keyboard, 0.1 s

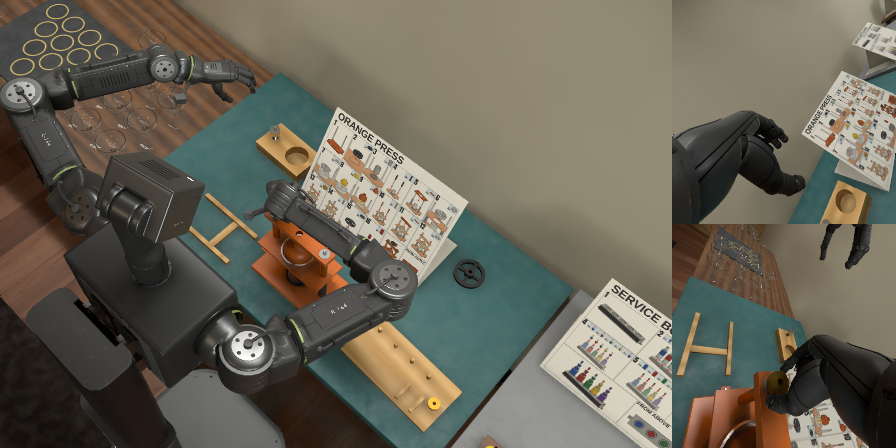R -80 1377 877, 0 100 1, -17 -1 98, 20, tips 12 16 104, 13 59 105, 6 37 53, -9 35 47, -18 35 42. L -169 1246 1112, 42 90 9, -88 43 -19, 48, tips 12 -9 105, 17 -70 106, 3 -70 106, -11 -70 102, -23 -72 92. Base. Camera 1622, 4 85 52, 100 -5 0

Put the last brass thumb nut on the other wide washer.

R> middle 0 0 1 ring 0 0 1 little 0 0 1 L> x1
